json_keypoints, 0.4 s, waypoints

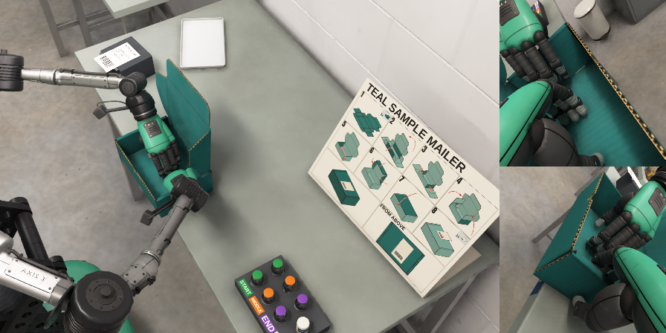R 471 -121 842, 18 5 -98, -1 100 5, 22, tips 16 42 121, 21 79 125, 4 80 125, -12 80 122, -28 79 109. L 466 26 837, 1 0 -100, 0 100 0, 53, tips 17 -11 124, 20 -80 125, 4 -78 125, -12 -81 122, -27 -83 109. Base. Camera 244 -849 1947, 30 53 -79, 86 -51 -1
{"right": {"points": [449.2, -127.3, 960.2, 471.4, -142.2, 841.3, 471.0, -99.8, 843.5], "thumb": [16.0, 42.3, 120.5], "index": [20.8, 79.5, 125.0], "middle": [4.0, 80.0, 124.8], "ring": [-12.4, 79.8, 121.7], "little": [-27.6, 79.3, 109.2]}, "left": {"points": [465.0, 25.6, 956.7, 465.4, 62.2, 836.7, 465.8, -10.7, 836.6], "thumb": [16.6, -11.3, 124.0], "index": [19.7, -79.9, 124.6], "middle": [4.3, -78.5, 124.5], "ring": [-12.3, -80.8, 121.6], "little": [-27.5, -83.1, 109.3]}, "base": [0.0, 0.0, 0.000]}

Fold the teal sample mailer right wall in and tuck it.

{"right": {"points": [451.8, -128.6, 958.2, 473.5, -132.1, 839.8, 473.4, -112.2, 840.9], "thumb": [19.0, 66.7, 108.4], "index": [20.7, 58.7, 121.5], "middle": [4.0, 69.4, 122.6], "ring": [-12.5, 73.7, 121.2], "little": [-27.5, 76.3, 109.2]}, "left": {"points": [463.1, 26.0, 937.6, 462.3, 62.9, 818.3, 462.3, -6.0, 816.9], "thumb": [15.6, -16.3, 124.0], "index": [20.7, -80.5, 125.6], "middle": [4.3, -80.0, 125.4], "ring": [-12.2, -80.4, 121.6]}}
